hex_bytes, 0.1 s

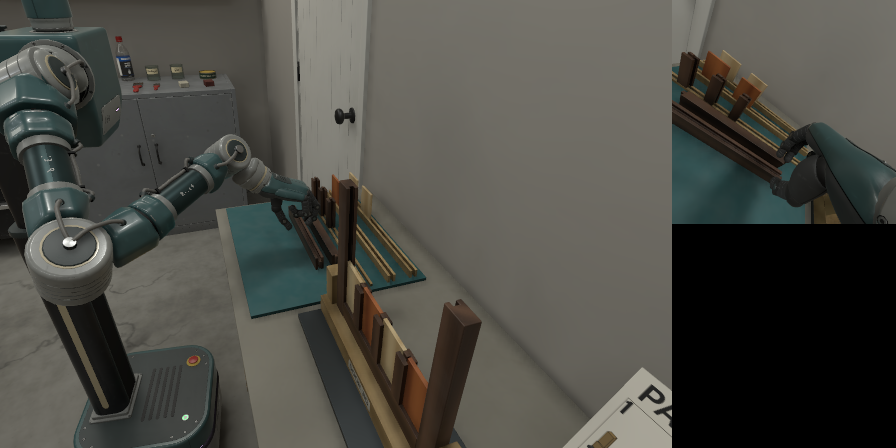R -80 452 780, 17 98 5, 93 -17 32, 29, tips 15 25 124, 23 69 125, 7 69 125, -10 40 66, -21 39 60. Base. Camera 571, 1 51 86, 100 -1 0

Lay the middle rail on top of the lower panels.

90484F85F7ED806801B37800800800800800800800800800800800800800800800800800800
